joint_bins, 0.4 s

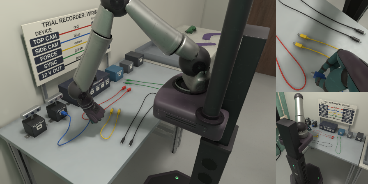R joints -36 54 2 100 -33 44 -125, 451 165 871, 63 -22 -75, -76 -38 -52, 1, tips 16 35 124, 16 58 125, 6 45 63, -10 43 56, -22 42 51. Torso joints 774. Base. Camera -123 731 1502, 42 -73 -54, -85 -52 3

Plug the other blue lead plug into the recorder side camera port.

115 117 87 167 78 42 146 0 128 128 128 128 128 128 128 128 128 128 128 128 128 128 128 128 128 128 128
